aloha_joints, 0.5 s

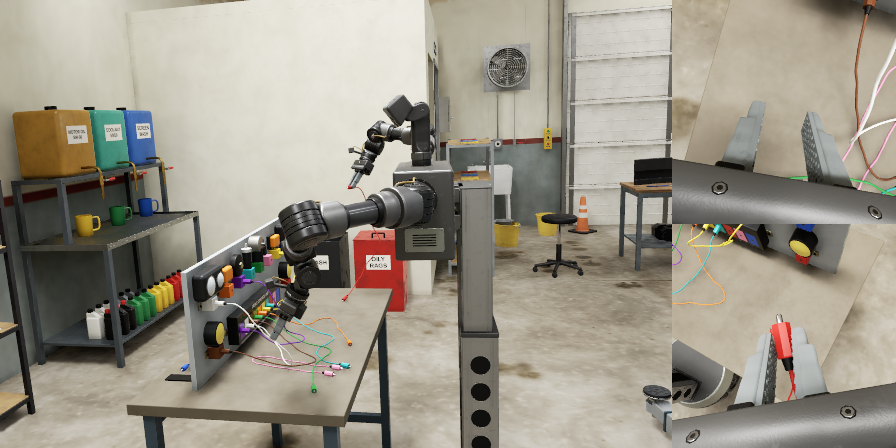R joints 20 115 -23 75 -68 53 -133, 369 -690 1295, 48 35 -80, 58 -81 0, 15. L joints 94 51 -123 129 -53 -45 -22, 479 320 983, 50 0 -87, 0 -100 0, 33. Torso joints 856. Base. Camera 24 1906 1584, 16 -97 -17, -99 -15 -5
[1.635, 0.892, -2.140, 2.250, -0.930, -0.781, -0.391, 0.30, 0.342, 2.007, -0.395, 1.302, -1.179, 0.921, -2.325, 0.13, 0.856, 0.000, 0.000, 0.000]

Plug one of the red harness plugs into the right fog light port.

[1.635, 0.889, -2.140, 2.248, -0.931, -0.780, -0.388, 0.30, 0.846, 1.811, -0.823, 1.664, -0.978, 0.397, -1.849, 0.07, 0.856, 0.000, 0.000, 0.000]
